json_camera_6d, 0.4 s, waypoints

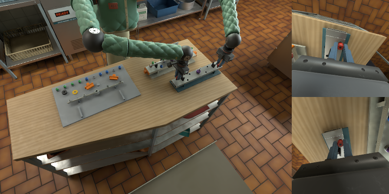R 216 -138 1126, -5 55 83, -47 -75 46, 18. L 537 -240 1211, -5 55 84, 47 75 -46, 18. Base. Camera 938, 5 -55 -84
{"right": {"position": [0.216, -0.138, 1.126], "rotation": [-0.880, 0.371, -0.296, -0.472, -0.749, 0.464], "gripper": 0.018}, "left": {"position": [0.537, -0.240, 1.211], "rotation": [0.879, -0.373, 0.296, 0.473, 0.750, -0.462], "gripper": 0.018}, "base": [0.000, 0.000, 0.000]}

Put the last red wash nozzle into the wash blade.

{"right": {"position": [0.215, -0.133, 1.136], "rotation": [-0.880, 0.371, -0.296, -0.472, -0.749, 0.465], "gripper": 0.000}, "left": {"position": [0.536, -0.235, 1.221], "rotation": [0.879, -0.373, 0.295, 0.474, 0.750, -0.462], "gripper": 0.000}, "base": [0.000, 0.000, 0.000]}
